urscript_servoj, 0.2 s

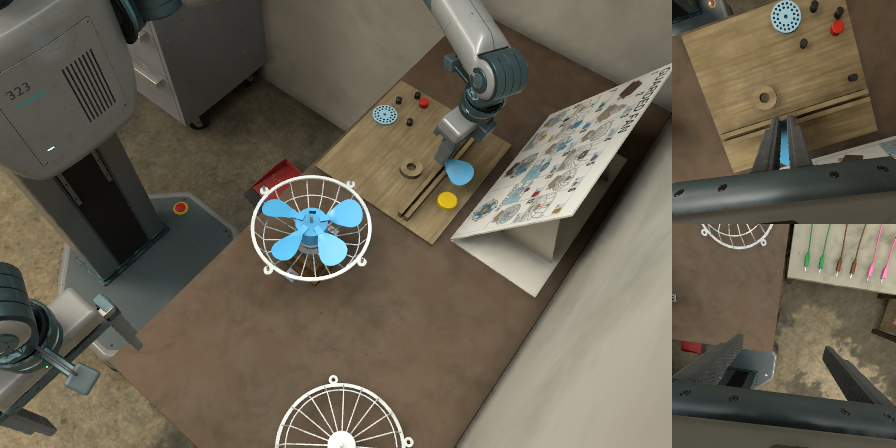R joints 105 52 -81 116 -73 104 -113, 507 -267 238, 0 0 -100, 0 -100 0, 128. L joints 101 54 -107 83 101 -93 19, 616 449 83, -17 3 -98, 15 99 0, 11. Torso joints 636. Base. Camera 841 -210 952, -29 40 -87, 78 63 3
servoj([1.8264, 0.9036, -1.4203, 2.0320, -1.2672, 1.8098, -1.9651]) # right
rq_move(0) # right
servoj([1.7692, 0.9383, -1.8701, 1.4446, 1.7567, -1.6161, 0.3253]) # left
rq_move(233) # left
set_torso([0.636])
set_base([0.000, 0.000, 0.0000])

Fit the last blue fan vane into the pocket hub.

servoj([1.8294, 0.9026, -1.4190, 2.0297, -1.2642, 1.8125, -1.9651]) # right
servoj([1.8257, 0.9232, -1.8650, 1.5919, 1.7198, -1.6491, -0.0207]) # left
rq_move(238) # left
set_torso([0.634])
set_base([0.000, 0.000, -0.0002])
